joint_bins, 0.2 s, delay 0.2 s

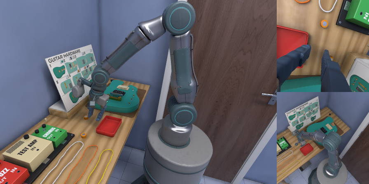R joints -18 9 128 -8 29 111, 462 124 77, 25 1 -97, 97 5 25, 33. Torso joints 99. Base. Camera 58 655 575, 26 -84 -47, -94 -34 9

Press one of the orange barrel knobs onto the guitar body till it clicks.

118 136 121 125 130 139 93 128 128 128 128
